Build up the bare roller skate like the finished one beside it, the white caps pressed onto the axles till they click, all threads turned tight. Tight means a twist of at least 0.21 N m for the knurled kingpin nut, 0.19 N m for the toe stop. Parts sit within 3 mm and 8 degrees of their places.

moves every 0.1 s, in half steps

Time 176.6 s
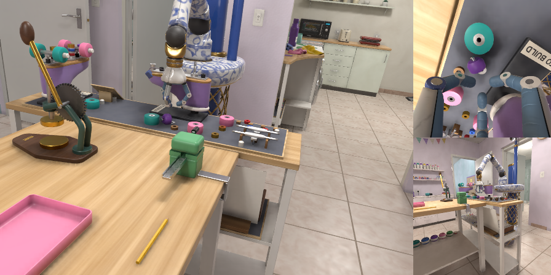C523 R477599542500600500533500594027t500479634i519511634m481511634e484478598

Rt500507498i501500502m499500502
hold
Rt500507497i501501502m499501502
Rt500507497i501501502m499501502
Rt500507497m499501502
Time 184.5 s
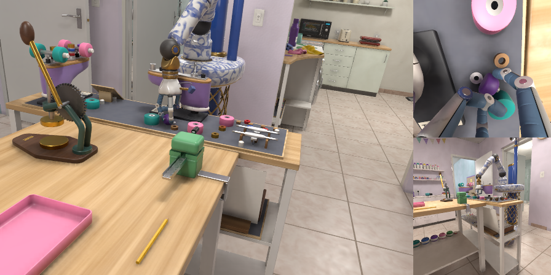C523 R476611540507599491418500443041t500528603i529513648m478513647e506490590

R497464501500502500500e514484512
R482446504501514498500
R458434507501526498500
R421446513503542495500
R391466518502556492500
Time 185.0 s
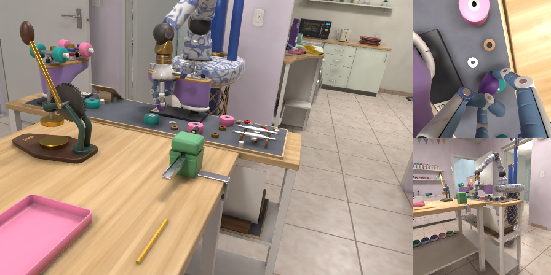C523 R467597542507599491408503461041t500528603i530513648m478513647e505483594

R377486520500562491500
R376502521499562493500e438526481
R382516520499558493500
R394526517499550493500
R417536513498540495500
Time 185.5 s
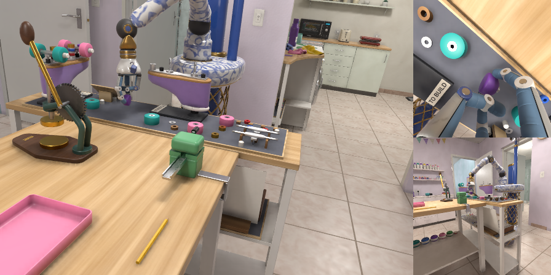C523 R434599547509599487402511516041t500528603i530513648m478513647e486490590

R444544509499530497500
R470540505498516499500
R490530502
R499518502499500502500
R500508500
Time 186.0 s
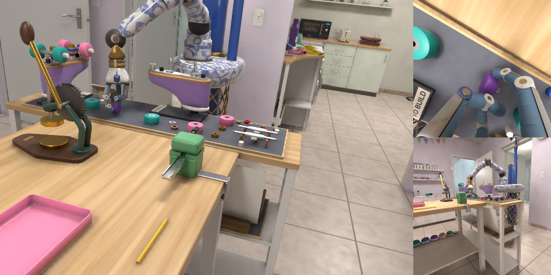C523 R426608548508598485405512530041t500528603i530513648m478513647e479497587

hold
R502500501
hold
hold
hold
R500500500500502500500
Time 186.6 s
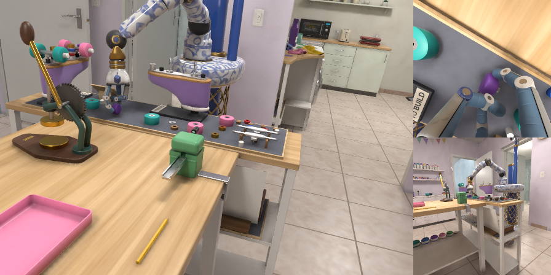C523 R426608548508598485405512529041t500528603i530513648m478513647e479497587

R500502500
R501504503500502500500
R501504503502504501500
hold
R500502500
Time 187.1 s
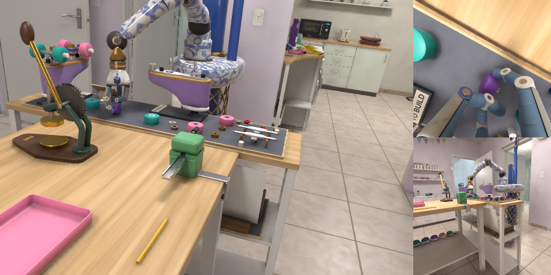C523 R426609549507599485406511532041t500528603i530513648m478513647e480498587

R500504500
R500504500
R500504500
hold
R500502500
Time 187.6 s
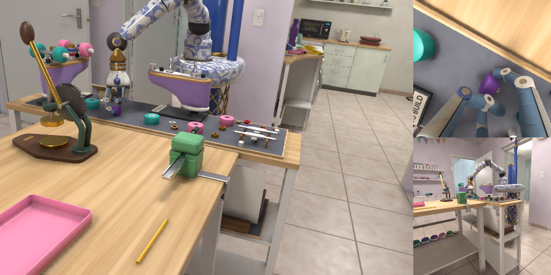C523 R426610549507599485406511532041t500528603i530513648m478513647e479499587

hold
R500500500
hold
hold
hold
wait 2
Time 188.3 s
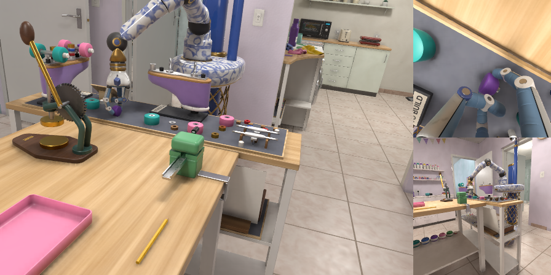C523 R426610549507599485406511532041t500528603i530513648m478513647e479499587

R499500502i504502500m494504500
Ri507504500m494503500
Ri507504500m495503499
Ri505504500m494503500
Ri499502499m494504500
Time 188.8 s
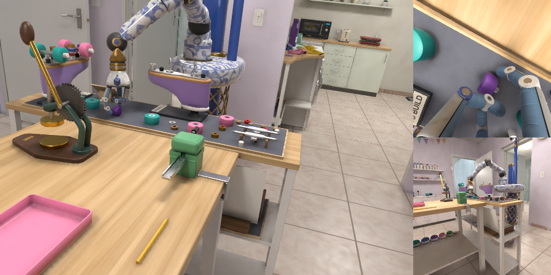C523 R426611549507599485406511532052t500528603i537517648m472516646e479499587

Ri497502499
Ri496501499m497502500
Ri498501499
hold
hold
R499484502
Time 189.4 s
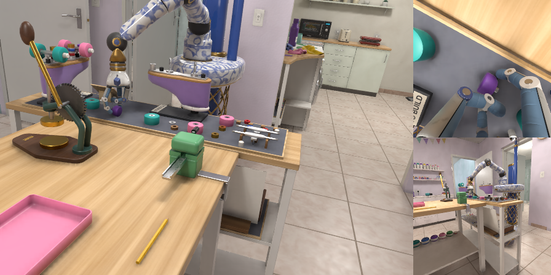C523 R426610549507599485406511532053t500528603i533518647m468519646e479499587

R497468505
R498456508
R497456505
R498472504
R499492502500500500500
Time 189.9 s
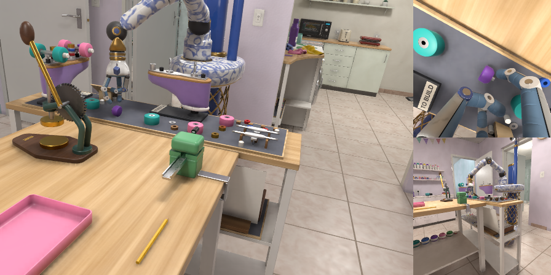C523 R426601550507599485406511532053t500528603i533518647m468519646e481492590

hold
hold
R526496493500496500500t500490511i490495490m509494490
R554492487502488501500t500463526i488493485m512493486
R579490482504480505500t500452527i490494487
R599490479507470504500t500461517e572486501
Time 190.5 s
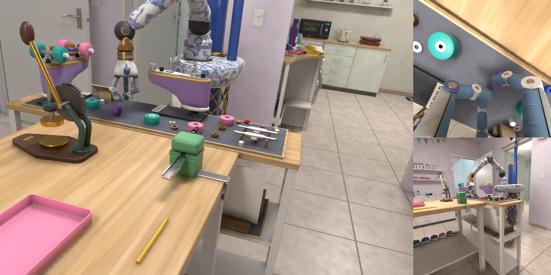C523 R436600548506599487403510524017t500499625i521512634m479512634e488489590

R615488474509460505500t500477508
R621490475510454507500
R620494481509452509500t500496503
R613500487509456509500t500499500
R593514494508464506500
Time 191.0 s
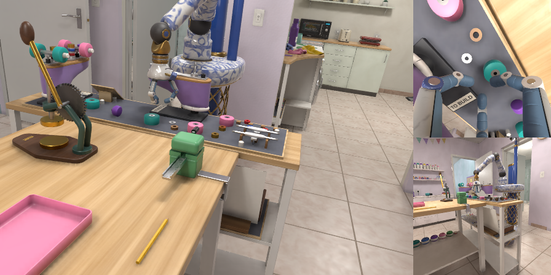C523 R468598542502600497402502483031t500476634i521511632m480512632e510486593

R570524500504472505500e546512503
R539528502501484503500
R519524503502492501500
R504516500
R500510500
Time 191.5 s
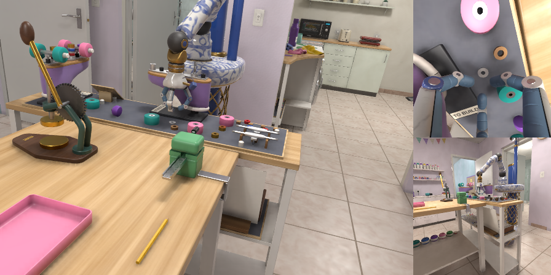C523 R479604543500600500405500468031t500476633i521511632m480512632e516490593

R500506500
hold
hold
hold
hold
R498520499
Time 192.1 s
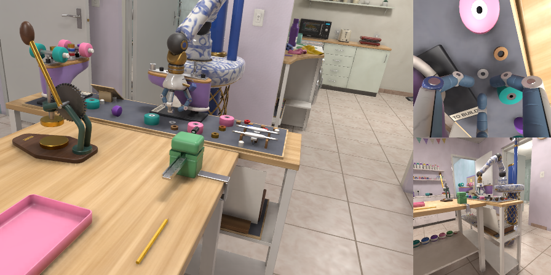C523 R479606543500600500405500468031t500476633i521511632m480512632e516490592

R496540498
R496546498
R498542499
R498530499
R500518500
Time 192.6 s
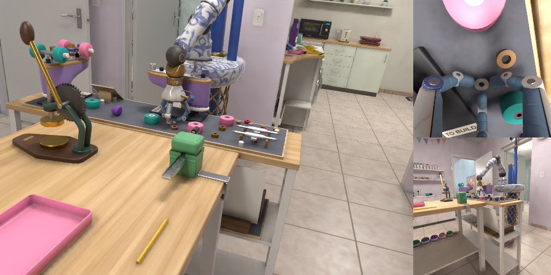C523 R478616542500600500405500468031t500476633i521511632m480512632e514497588

R499512502
hold
R500502500
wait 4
Rt500505500i496498500m504498500
hold
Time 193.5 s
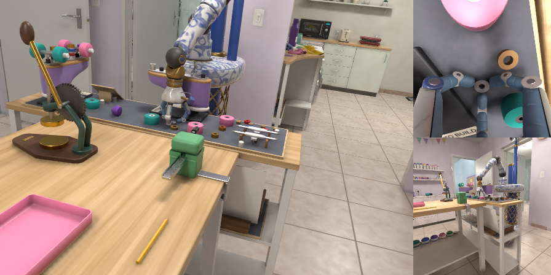C523 R478617542500600500405500468028t500478633i519511632m481511632e514498588

Ri496498500
Rt500504500i496498500m504498500
Ri496498500m504497500
Rt500498500i498499500m500500501
Rt500500499i497499498m502499498
Rt500502498i496498497m504498497
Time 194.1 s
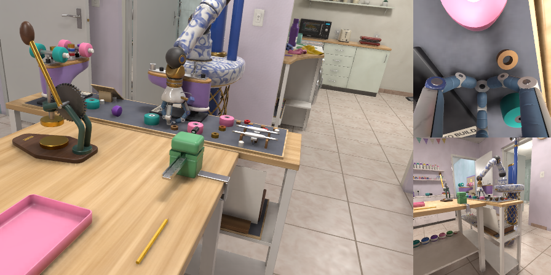C523 R478617542500600500405500468021t500481632i516509632m484509632e514498588

hold
Rt500502499
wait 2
R500492500
R498476499500498500500
R496452495500492500500
R493430492501486498500t500503498i495497497m504497497
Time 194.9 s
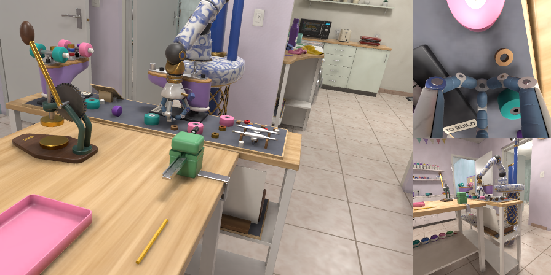C523 R478612542500600500406500466020t500481632i516509632m484509632e514494589

R489408490501478498500m505497497e496456525
R484390487501468498500t500504498i494497497m506496497e493450530
R485380499501458498500
R485378519501448498500
R487382543501444498500t500504497i494497496
